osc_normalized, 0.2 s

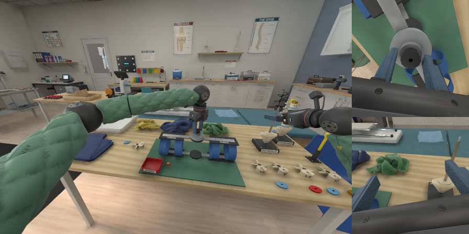R 523 -647 315, 93 -20 -29, -16 -97 17, 110. L 680 -302 193, 0 0 -100, 44 -90 0, 42. Base. Camera 149 -31 537, 88 -24 -41, -26 -97 0

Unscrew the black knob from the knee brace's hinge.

[0.000, 0.000, 0.000, 0.000, 0.000, 0.000, -1.00, 0.000, -0.003, -0.003, -0.002, 0.006, -0.637, 0.24, 0.000, 0.000, 0.000]
